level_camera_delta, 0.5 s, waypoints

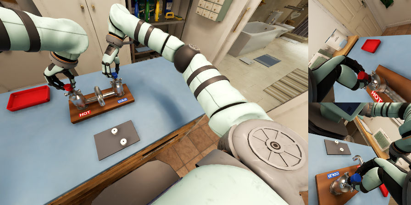R -156 306 383, 0 100 0, -51 0 -86, 19, tips 12 23 104, 20 55 105, 5 55 105. L -313 308 294, -1 100 -1, 97 1 24, 19, tips 13 -23 104, 20 -53 105, 5 -55 105. Base. Camera 466, 7 79 60, 100 -8 0

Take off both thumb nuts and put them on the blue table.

R579484522500559500485t501507498i500497499m500495498 L441483444499559499486t501491498i499506498m499505498
